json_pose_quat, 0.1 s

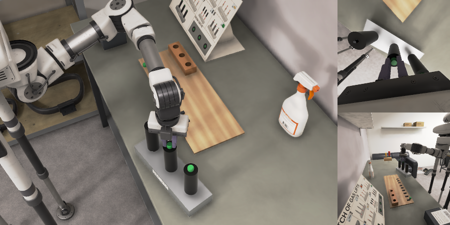R 573 -303 194, 0 1 -100, 82 -57 0, 17. Base. Camera 318 -953 1209, 23 58 -78, 91 -42 -4
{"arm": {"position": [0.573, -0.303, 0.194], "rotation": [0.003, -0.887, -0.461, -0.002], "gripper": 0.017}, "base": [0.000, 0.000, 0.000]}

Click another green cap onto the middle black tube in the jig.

{"arm": {"gripper": 0.030}}
